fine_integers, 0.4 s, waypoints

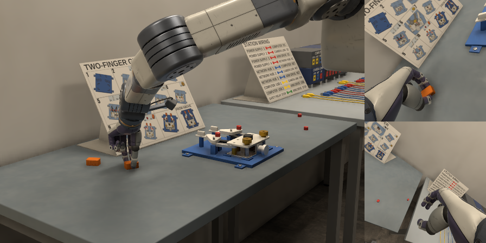R 340 -500 1130, 0 0 -100, 100 0 0, 33, tips 15 23 124, 24 71 125, 7 70 125, -10 40 66, -21 39 60. L 547 339 819, 0 0 -100, -92 38 0, 18, tips 15 -29 124, 24 -63 125, 7 -62 126, -10 -40 65, -21 -39 59. Base. Camera -419 1133 1233, 68 -70 -24, -72 -69 -2
34017,-50014,113012,-22211,-22205,-22,3274,1471,2276,12421,2377,7055,12528,657,7046,12505,-981,4046,6588,-2146,3913,5983,54747,33942,81900,-17426,26117,33,1842,1516,-2911,12443,2357,-6286,12541,652,-6220,12567,-958,-4042,6507,-2134,-3922,5886,0,0,0

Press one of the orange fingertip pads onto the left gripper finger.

33997,-49985,113022,-22211,-22205,-23,3270,1485,2276,12426,2374,7051,12530,655,7041,12508,-986,4030,6550,-2081,3882,5926,54748,33939,81900,-17427,26117,30,370,1518,-3655,12329,2320,-6054,12482,572,-5911,12450,-955,-4041,6078,-2034,-3922,5586,-2,12,0
